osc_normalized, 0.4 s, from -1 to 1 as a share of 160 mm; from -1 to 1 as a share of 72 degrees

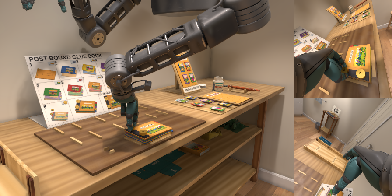R 507 -215 433, 0 0 -100, 100 0 0, 96, tips 15 -12 123, 21 106 124, 4 106 125, -13 107 122. L 382 51 52, 0 -1 -100, 80 60 -1, 16, tips 16 -32 123, 24 -64 125, 6 -61 125, -10 -43 55. Base. Camera 883 596 333, -71 -67 -24, -69 73 0

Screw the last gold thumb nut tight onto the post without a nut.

[0.000, 0.000, 0.000, 0.000, 0.000, 0.000, -1.00, 0.000, 0.000, 0.000, 0.000, 0.000, 0.000, 0.000, 0.000, 0.000, 0.000, 0.000, 0.000, 0.003, 0.000, 0.001, 0.000, 0.000, 0.000, 0.49, 0.035, 0.165, 0.057, 0.015, -0.111, 0.028, -0.009, -0.091, 0.026, 0.000, 0.000, 0.000, 0.000, 0.000, 0.000]
